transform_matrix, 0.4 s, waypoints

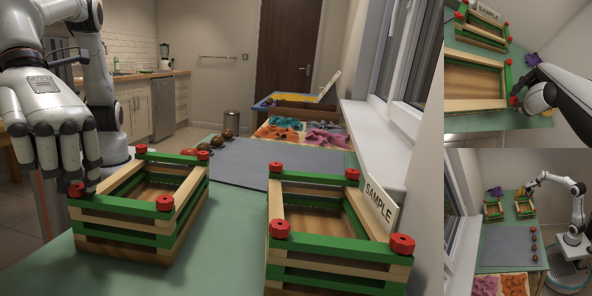R 370 -545 130, 1 0 -100, 87 -50 1, 3, tips 7 48 178, 37 81 179, 9 63 99, -14 59 87, -31 58 79. Base. Camera 689 -908 347, -18 93 -32, 98 20 4
matrix: 0.501 0.865 0.007 0.370 0.865 -0.501 0.002 -0.545 0.005 0.005 -1.000 0.130; gripper: 0.003; thumb: 0.007 0.048 0.178; index: 0.037 0.081 0.179; middle: 0.009 0.063 0.099; ring: -0.014 0.059 0.087; little: -0.031 0.058 0.079
base: 0.000 0.000 0.000

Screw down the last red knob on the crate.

matrix: 0.502 0.865 0.006 0.369 0.865 -0.502 0.002 -0.545 0.004 0.004 -1.000 0.130; gripper: 0.000; thumb: 0.024 0.054 0.174; index: 0.026 0.073 0.175
